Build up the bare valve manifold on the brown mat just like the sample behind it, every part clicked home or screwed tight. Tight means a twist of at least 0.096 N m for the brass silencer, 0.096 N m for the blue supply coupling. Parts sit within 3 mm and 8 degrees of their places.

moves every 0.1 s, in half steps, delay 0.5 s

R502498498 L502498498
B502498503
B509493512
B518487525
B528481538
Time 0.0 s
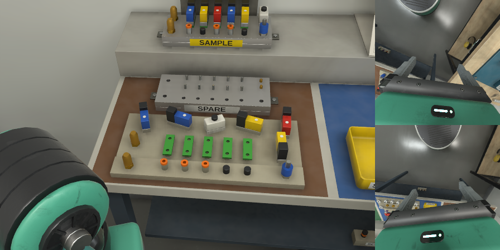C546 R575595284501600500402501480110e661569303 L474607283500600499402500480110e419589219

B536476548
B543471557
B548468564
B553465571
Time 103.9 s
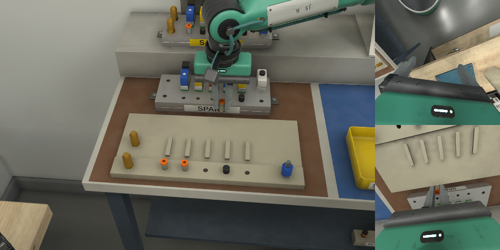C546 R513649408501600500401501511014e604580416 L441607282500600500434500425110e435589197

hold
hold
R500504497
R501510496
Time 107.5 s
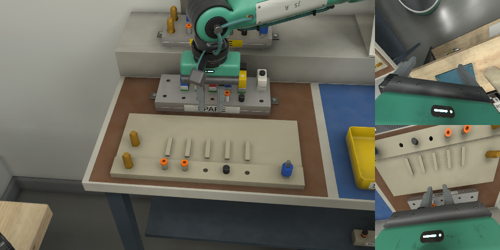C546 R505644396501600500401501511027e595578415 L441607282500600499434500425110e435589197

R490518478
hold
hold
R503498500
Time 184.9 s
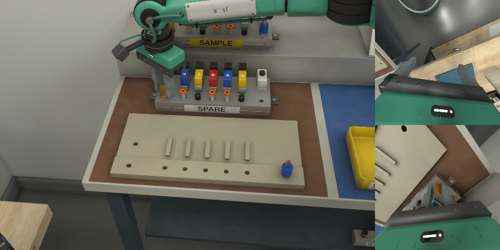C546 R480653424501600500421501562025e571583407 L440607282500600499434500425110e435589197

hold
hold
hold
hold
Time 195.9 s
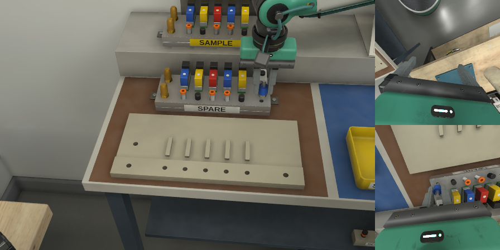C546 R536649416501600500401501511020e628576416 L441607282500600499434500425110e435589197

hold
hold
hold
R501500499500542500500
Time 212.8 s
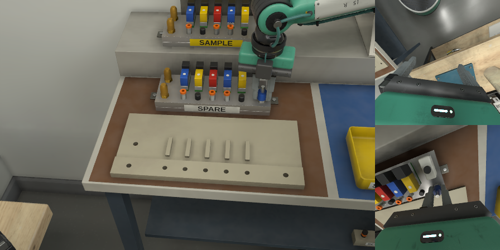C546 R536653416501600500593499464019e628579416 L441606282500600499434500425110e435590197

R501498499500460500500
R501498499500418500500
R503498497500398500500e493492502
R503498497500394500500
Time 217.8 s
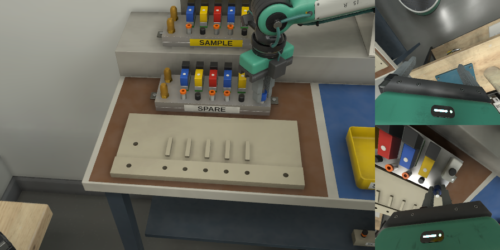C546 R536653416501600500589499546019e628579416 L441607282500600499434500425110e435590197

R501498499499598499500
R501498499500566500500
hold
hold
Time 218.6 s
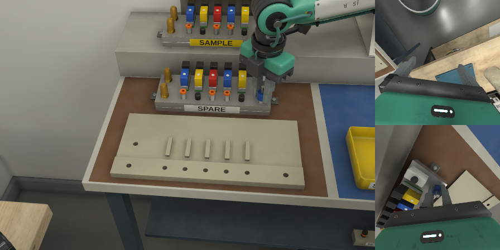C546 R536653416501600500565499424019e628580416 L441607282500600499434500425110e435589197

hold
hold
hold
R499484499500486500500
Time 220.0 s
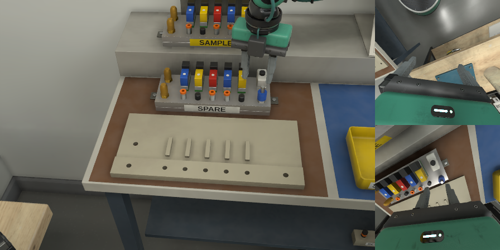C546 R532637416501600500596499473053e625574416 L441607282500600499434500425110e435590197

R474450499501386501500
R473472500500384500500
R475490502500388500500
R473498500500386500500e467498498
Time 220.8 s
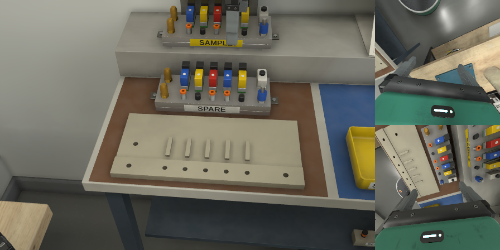C546 R519605417501600500515500599110e611563417 L441607282500600499434500425110e435589197

R480498501500406500500
R484498500500430500500
R492500501500458500500
R497498500500480500500
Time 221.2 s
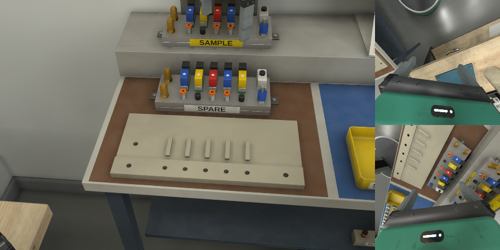C546 R513605417501600500436501577110e605564416 L441607282500600499434500425110e435590197

R501498499
hold
hold
hold
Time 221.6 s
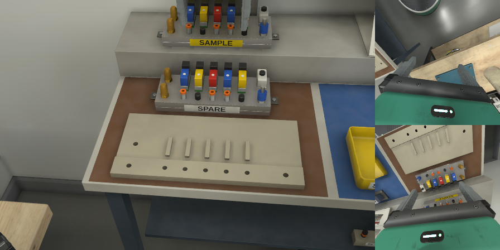C546 R508605417501600500402501520110e600565416 L441607282500600499434500425110e435590197

hold
hold
hold
hold
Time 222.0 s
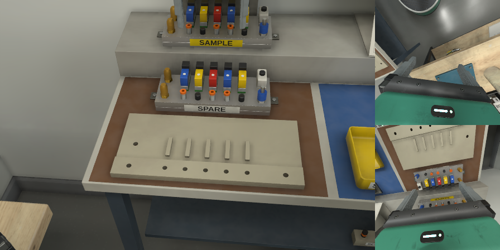C546 R508605418501600500401501511110e599565416 L441607282500600499434500425110e435590197

hold
hold
hold
hold
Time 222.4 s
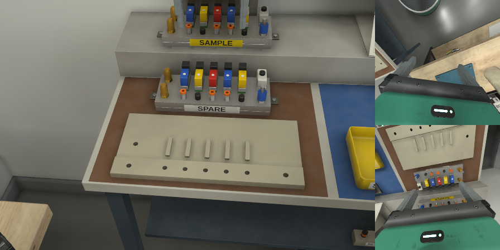C546 R508606418501600500401501511110e599565416 L441607282500600499434500425110e435590197

hold
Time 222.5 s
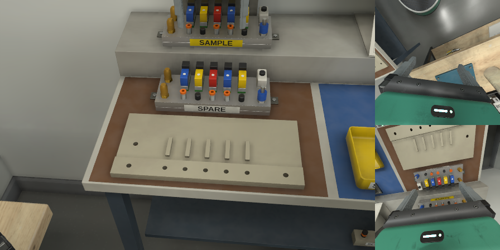C546 R508606418501600500401501511110e599565416 L441607282500600499434500425110e435590197

hold
hold
hold
hold
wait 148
done
